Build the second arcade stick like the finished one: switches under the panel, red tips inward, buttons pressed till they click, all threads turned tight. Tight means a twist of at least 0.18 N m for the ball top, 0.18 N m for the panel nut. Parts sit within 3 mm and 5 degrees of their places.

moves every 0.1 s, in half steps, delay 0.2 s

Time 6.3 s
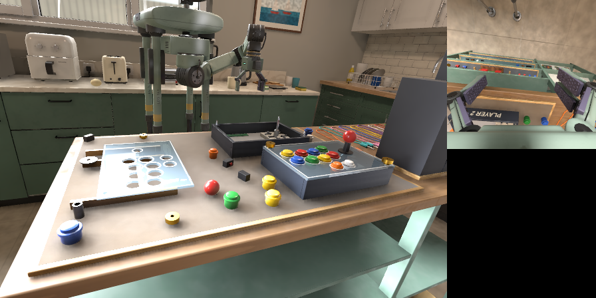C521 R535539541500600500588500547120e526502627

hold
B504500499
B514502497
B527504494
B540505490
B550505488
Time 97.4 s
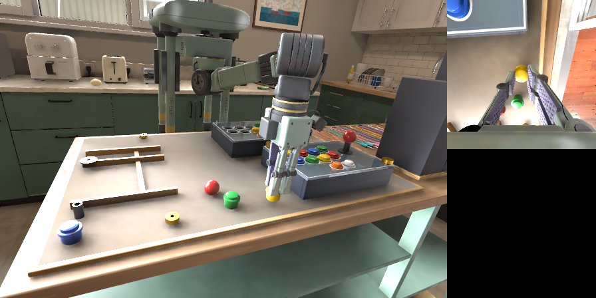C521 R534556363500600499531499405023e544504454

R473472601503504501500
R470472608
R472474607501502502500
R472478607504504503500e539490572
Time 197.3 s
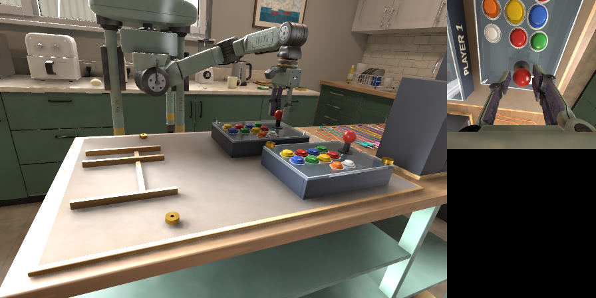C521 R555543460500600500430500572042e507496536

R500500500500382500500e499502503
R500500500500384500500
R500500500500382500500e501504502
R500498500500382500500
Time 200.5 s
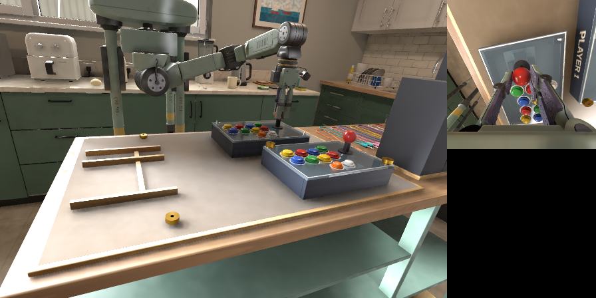C521 R554543460500600500507500400032e510504536

R502500499499618498500e500498500
R501500497499618498500e496494502
R501500497500618500500
R501500497500618500500e499496498
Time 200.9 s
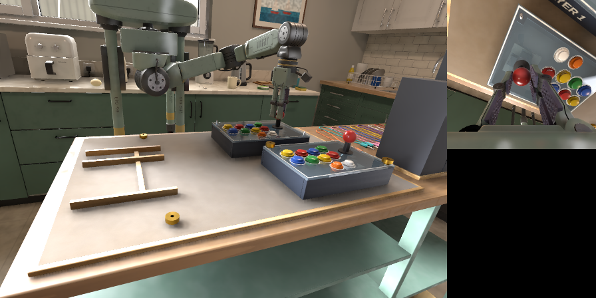C521 R554543460500600500427500431032e510503536

R501500497499618498500
R501500497499618498500e504506498
R501500497500614500500e496488500
R499500498500590500500
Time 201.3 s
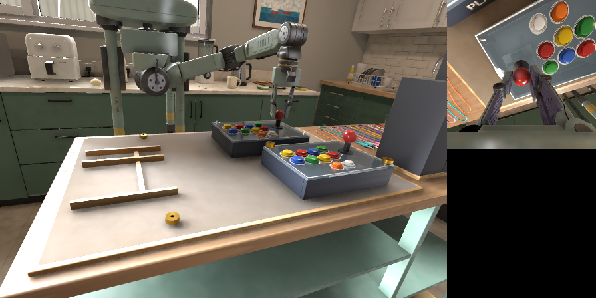C521 R555543460500600500401500514032e510504536

R499500498500566500500
R499500498500558500500
R500500500500500500500
hold
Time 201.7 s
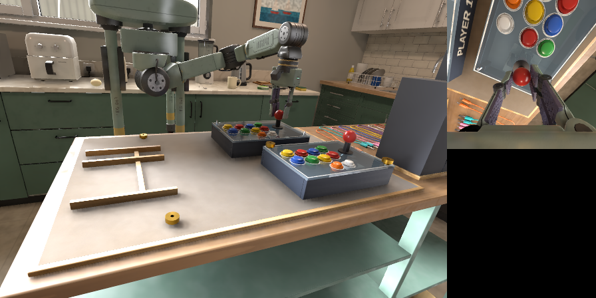C521 R555543460500600500431500572032e511504536

hold
hold
hold
R500500500500498500511
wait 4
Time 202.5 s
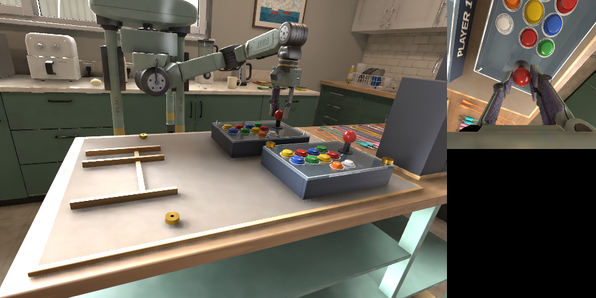C521 R555543460500600500425500566032e510504536

hold
hold
hold
hold
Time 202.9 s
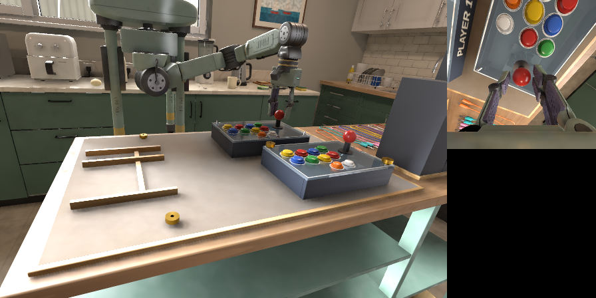C521 R555543460500600500424500565043e510504536

R500480500
R500450500
R488448477500488500500
R467472443500472500500
R451498415500460500500
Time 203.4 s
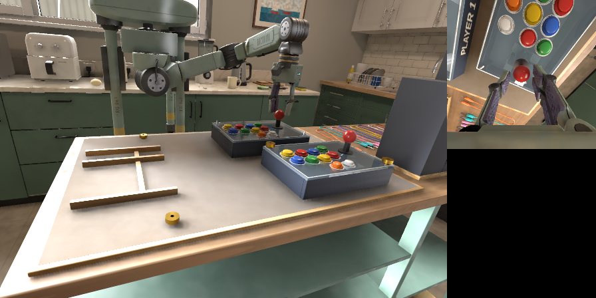C521 R555538460500600500424500565043e510501535

R444512401500452500500
R440516394500448500500
R440514394500446500500e520492428
R440512394498446501500e521504422
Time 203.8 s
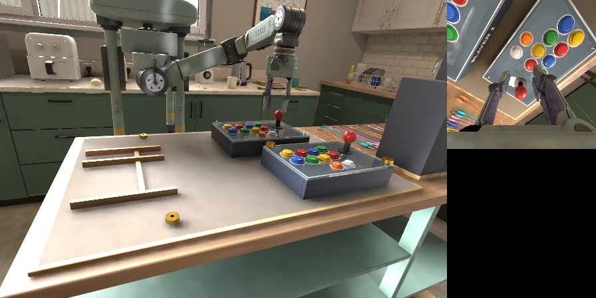C521 R545536444500600500409500542043e512496525

R441512396498448501500e515498419
R441512396500448500500e506488415
R441512396499446498500e501488410
R440516394497446499500e505512406
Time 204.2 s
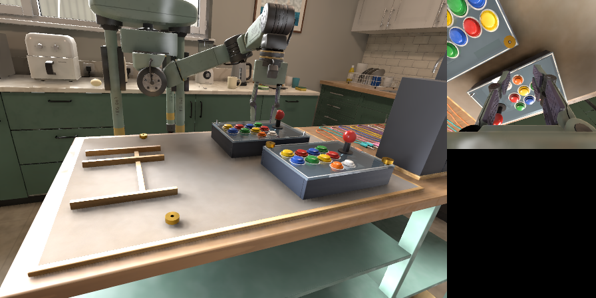C521 R532539421500600500400500503043e516494508

R440518398498448501500e501514406
R442520397500448500500e489502401
R442518397499448498500
R441522396497448499500
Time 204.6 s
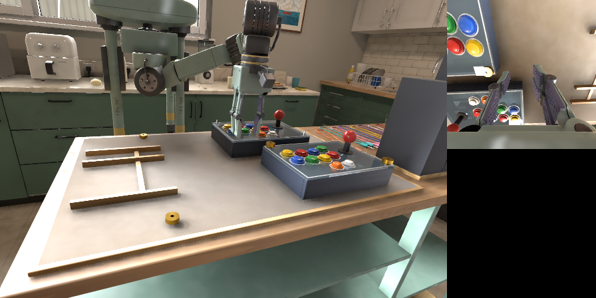C521 R519542397500600500407500463043e516494486

R441524396497448499500
R441526396500448500500
R442526397500450500500
R441526396497448499500
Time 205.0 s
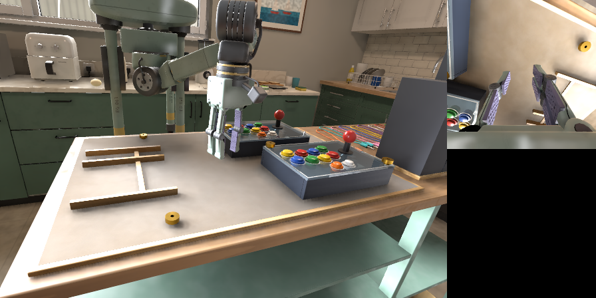C521 R506547374500600500429500430043e511494464

R442526395497448499500
R450524409497454499500
R456522424499462498500
R474514453499476498500
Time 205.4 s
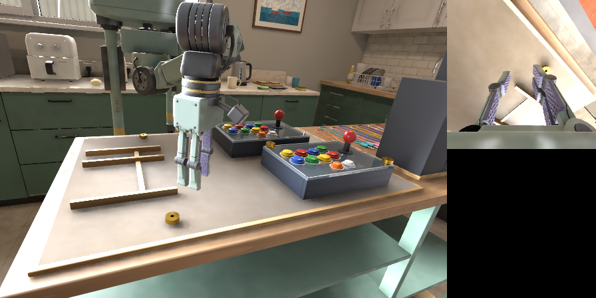C521 R493552352500600501460500408043e499498441

R492506481497490499500
hold
hold
R500504500500500500492
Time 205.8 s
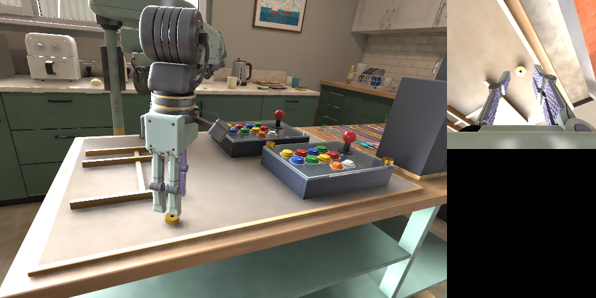C521 R486556341500600500479500402043e490501431

R494528501
R489550506
R493548504
R498530501
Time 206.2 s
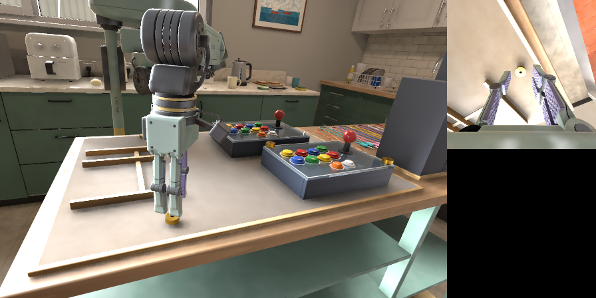C521 R486558341500600500479500402039e490502431

R501518502
R501510502
R500506500
hold
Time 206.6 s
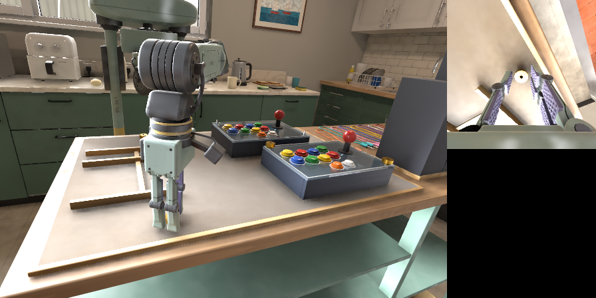C521 R485566341500600500479500402035e493505431

hold
hold
R500498500500500500478
hold
hold
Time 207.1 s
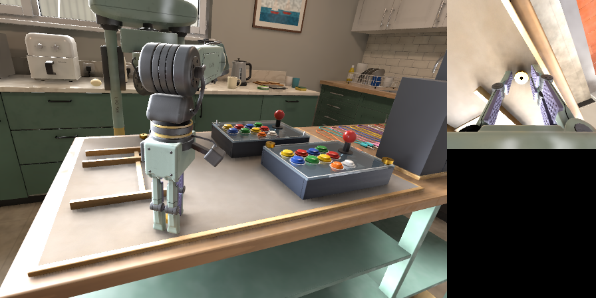C521 R485566341500600500479500402035e493506431

hold
hold
hold
hold
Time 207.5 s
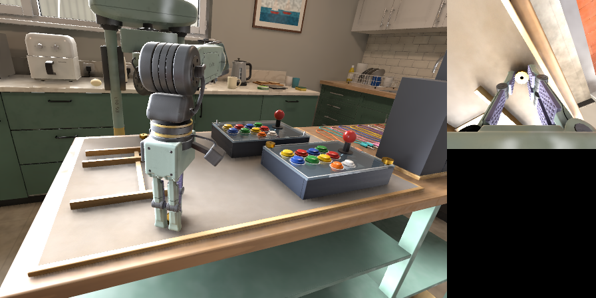C521 R485566341500600500479500402023e493505431

hold
hold
hold
R500490500
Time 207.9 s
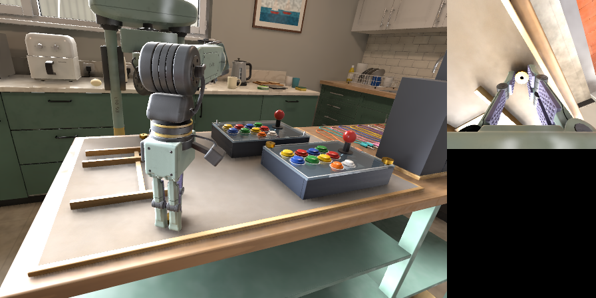C521 R485566341500600500479500402023e493505431

R500468500499500503500
R513460516499492503500
R541470546500474500500
R563478570500460500500
